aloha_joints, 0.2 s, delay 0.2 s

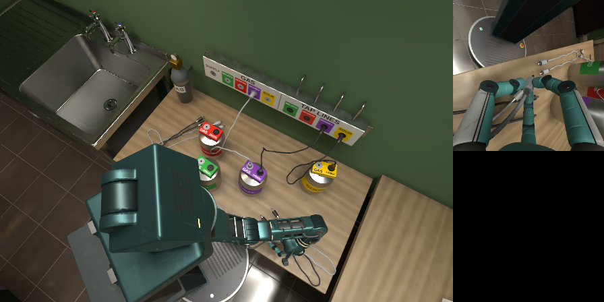R joints 27 19 69 -29 -115 -123, 298 -133 100, -50 48 -72, 34 87 35, 13, tips 0 -14 149, 14 8 150, -12 7 149. Torso joints 772. Base. Camera 105 -143 1293, 20 35 -91, 84 -54 -2
[0.471, 0.323, 1.213, -0.513, -2.010, -2.142, 0.09, 0.000, -0.014, 0.149, 0.014, 0.008, 0.150, -0.012, 0.007, 0.149, 0.772, 0.000, 0.000, 0.000]

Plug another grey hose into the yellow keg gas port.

[0.437, 0.365, 1.310, -0.559, -1.942, -2.178, 0.18, -0.001, 0.014, 0.130, -0.021, -0.011, 0.119, 0.022, -0.016, 0.115, 0.772, 0.000, 0.000, 0.000]
